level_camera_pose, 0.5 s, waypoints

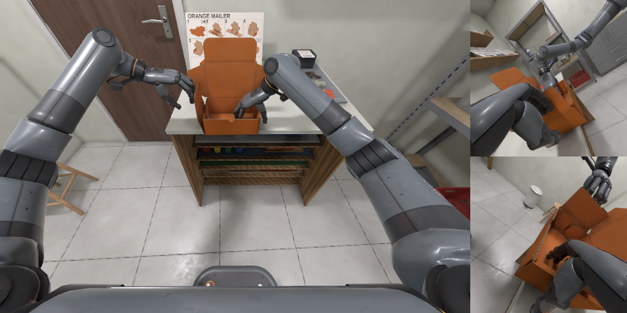R 67 404 529, 9 99 6, -99 9 8, 89, tips 17 -6 123, 28 99 126, 6 100 125, -17 100 121. L -178 310 513, 37 93 6, -91 38 -16, 39, tips 17 -20 124, 26 -73 124, 6 -77 124, -16 -82 121. Base. Head 0 50. Camera 1227, 0 76 65, 100 0 0
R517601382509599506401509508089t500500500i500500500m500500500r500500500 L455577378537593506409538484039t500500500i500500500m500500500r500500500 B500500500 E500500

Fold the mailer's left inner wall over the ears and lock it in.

R518605382514599504401514507090t500500501i500501497m500499502 L467578382541591502409541494055t500508500i500492500m500492501 E499500
